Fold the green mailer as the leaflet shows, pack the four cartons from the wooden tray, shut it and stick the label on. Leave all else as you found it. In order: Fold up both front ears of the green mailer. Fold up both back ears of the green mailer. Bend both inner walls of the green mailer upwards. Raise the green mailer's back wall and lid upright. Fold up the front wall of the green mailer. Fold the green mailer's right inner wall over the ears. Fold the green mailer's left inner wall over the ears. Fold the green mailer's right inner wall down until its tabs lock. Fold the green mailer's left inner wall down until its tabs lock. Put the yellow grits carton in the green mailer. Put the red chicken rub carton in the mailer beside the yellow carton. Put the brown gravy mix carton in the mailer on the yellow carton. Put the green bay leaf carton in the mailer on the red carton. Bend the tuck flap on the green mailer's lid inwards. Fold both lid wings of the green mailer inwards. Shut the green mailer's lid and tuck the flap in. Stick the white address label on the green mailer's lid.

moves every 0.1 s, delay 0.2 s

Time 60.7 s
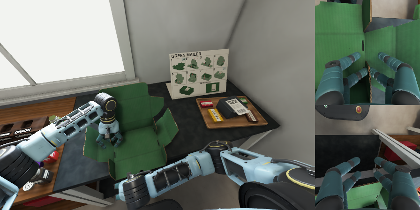C547 R467657276469593521409477466030t519477631i519523631m481523631r481477631e556608290 L443639318491594468404484477036t519529631i519477631m481495625r481508627e406582271 E485547

R497481510
R498476509
R497473513502500501500
R495471517504500501500
R493472523506500502500
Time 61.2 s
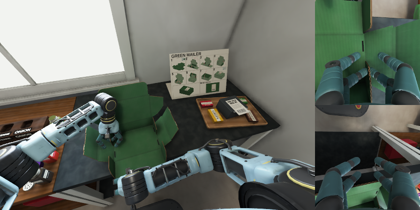C547 R466654280469592522409477466030t519477631i519523631m481523631r481477631e555607292 L442639318491594468404484477036t519529631i519477631m481495625r481508627e406582271 E485547

R492474528509500502500
R491479531511500503500r500501499 L500503497
R491484532512500503500m500502501
R491489531511501503500
R492492528509501502500
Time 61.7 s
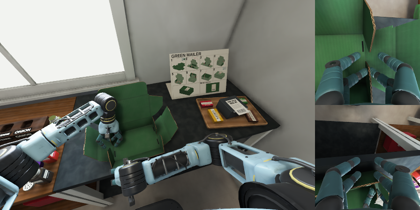C547 R463643288466589530410478464030t519477631i519523631m481523631r481477631e553604296 L442639318491594468404484477036t519529631i519477631m481495624r481508627e406582271 E485547

R494495522
R495496514r500501500
Rm500499500r500503500
hold
Rr500504500 L501503496499500500500
